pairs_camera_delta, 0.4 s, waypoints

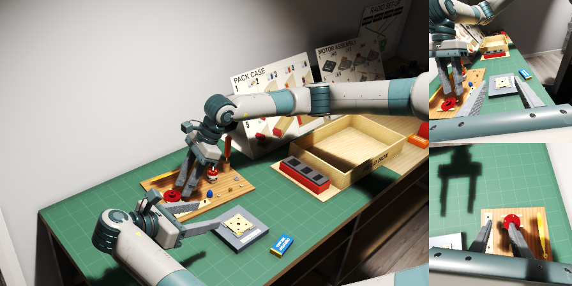R -91 129 1169, -41 84 35, -42 -51 75, 42. L -25 177 989, 69 0 72, 65 45 -62, 70. Base. Camera 835, 5 -83 -56

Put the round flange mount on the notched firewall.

R: position x=-36 y=-8 z=+21 rotation rx=-3.5 ry=-0.1 rz=+9.5 grip=-4 | base forward=+0 left=+0 turn_left=+0.0
